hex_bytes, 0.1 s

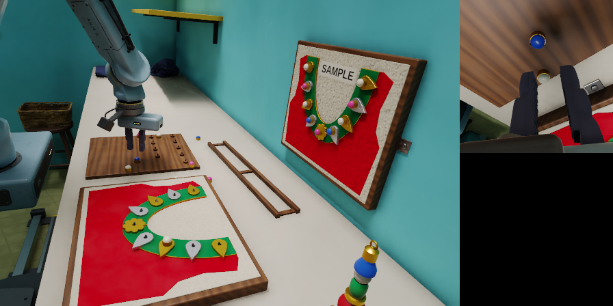R -230 318 712, 0 100 0, 99 0 -10, 20. Base. Camera 385, 3 41 91, 100 -8 0

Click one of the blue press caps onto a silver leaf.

81C7EF81F800800800B80800800800
